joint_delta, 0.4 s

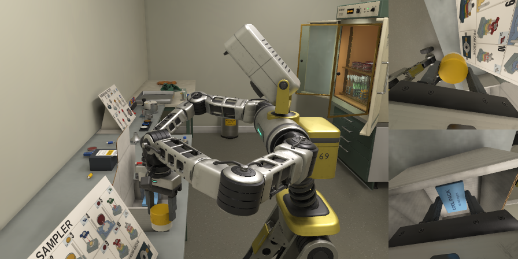R joints 96 27 -118 81 111 -56 -45, 506 -98 55, 0 24 -97, -100 -1 0, 54. L joints 99 56 -91 108 97 -95 -66, 421 241 190, 0 0 -100, 88 -48 -1, 61. Torso joints 394. Base. Camera 309 1047 687, 2 -95 -30, -100 -2 -1

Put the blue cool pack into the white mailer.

R458488489476483534491495 L500500500500500500500490 B500500500
